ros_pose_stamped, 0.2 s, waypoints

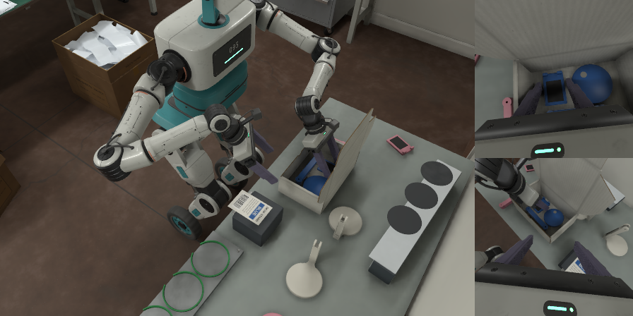R 440 -203 158, 45 38 -81, 64 -77 0, 108. L 567 5 20, 52 1 -86, 1 -100 0, 65. Base. Camera 825 -879 1141, -38 50 -78, 80 60 -1
right_pose: {position: {x: 0.4397, y: -0.2032, z: 0.1576}, orientation: {x: -0.894, y: -0.323, z: -0.292, w: 0.105}}
right_gripper: {position: 0.1078}
left_pose: {position: {x: 0.5674, y: 0.0052, z: 0.0202}, orientation: {x: -0.964, y: -0.003, z: -0.267, w: 0.003}}
left_gripper: {position: 0.0649}
base: {forward: 0.0000, left: 0.0000, turn_left: 0.000}

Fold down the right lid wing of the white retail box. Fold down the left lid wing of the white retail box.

right_pose: {position: {x: 0.4565, y: -0.2148, z: 0.1590}, orientation: {x: -0.885, y: -0.368, z: -0.267, w: 0.098}}
right_gripper: {position: 0.0838}
left_pose: {position: {x: 0.5644, y: 0.0043, z: 0.0562}, orientation: {x: -0.963, y: -0.003, z: -0.268, w: 0.003}}
